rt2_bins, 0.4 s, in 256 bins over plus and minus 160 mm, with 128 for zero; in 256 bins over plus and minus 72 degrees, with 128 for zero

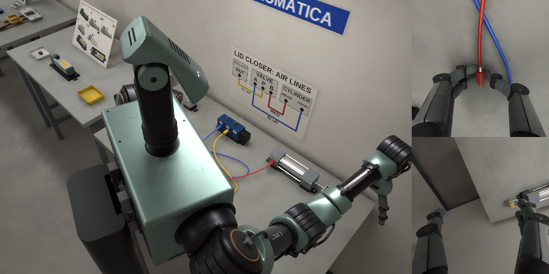R 621 -144 302, 0 0 -100, 0 100 0, 126, tips 0 -75 146, 12 74 147, -12 74 147. L 291 652 16, 0 0 -100, -99 -17 0, 9, tips 0 14 144, 12 -13 146, -12 -12 146. Base. Camera -49 -423 1173, 29 62 -73, 90 -43 -1

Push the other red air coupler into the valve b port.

0 128 128 128 128 128 128 0 128 128 128 128 128 128 128 128 128 123 122 150 138 127 121 255 128 128 128 128 128 128 128 128 128 128 128 128
